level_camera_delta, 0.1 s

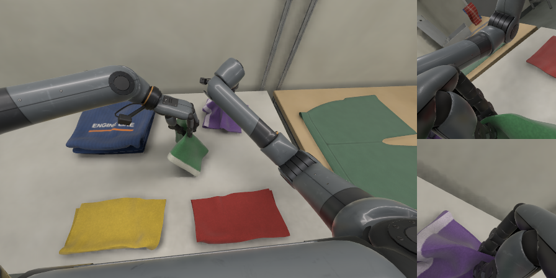R 71 448 571, 0 100 3, 19 -3 98, 2, tips 17 30 123, 24 49 124, 6 49 125, -13 48 121. L -64 382 324, 20 98 -1, -98 20 -3, 3, tips 13 -31 123, 24 -49 125, 6 -51 125, -13 -49 121. Base. Head -5 52. Camera 1364, 0 79 61, 100 0 0

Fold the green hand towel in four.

R500500500500500500498t506540480i498475486m500485492r500500500 L500500500500500500497t509458479i498524487m500515492r500501500
